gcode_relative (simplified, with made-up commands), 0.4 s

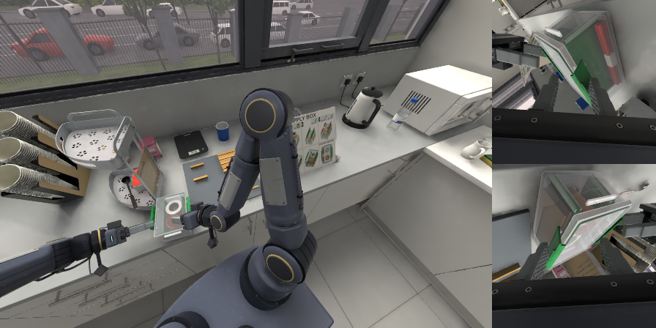R 385 -10 101, 67 46 -58, -17 86 49, 70. L 429 109 97, -1 -92 -40, 62 31 -72, 41. Base. Head -35 49. Camera 37 -44 695, 54 -38 -75, -58 -81 0

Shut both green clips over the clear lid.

T1 G91 G1 X-1.9 Y3.3 Z-2.3 A-7.1 B-12.7 C-3.5 S69.7
T2 G91 G1 X-3.4 Y1.4 Z1.3 A-5.4 B-11.3 C-1.0 S41.2
